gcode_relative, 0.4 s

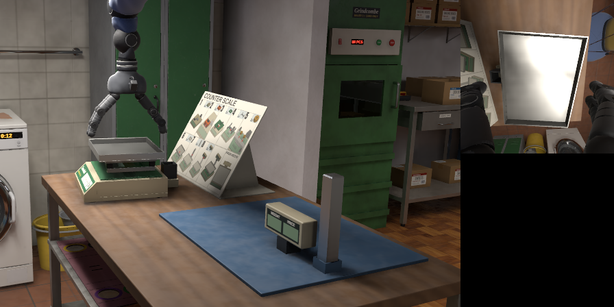R 706 143 181, 0 -1 -100, -98 21 0, 152, tips 0 -105 168, 15 105 169, -15 105 169. Base. Camera 45 -1461 493, 52 82 -21, 85 -53 3

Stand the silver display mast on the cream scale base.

G91 G1 X15.2 Y-88.7 Z8.6 A0.1 B-0.1 C0.9 S152.3
M100 (thumb) 0.0 12.6 5.3
M100 (index) 0.0 -14.0 5.1
M100 (middle) 0.0 -13.6 5.1
M100 (base) 0.0 0.1 0.0
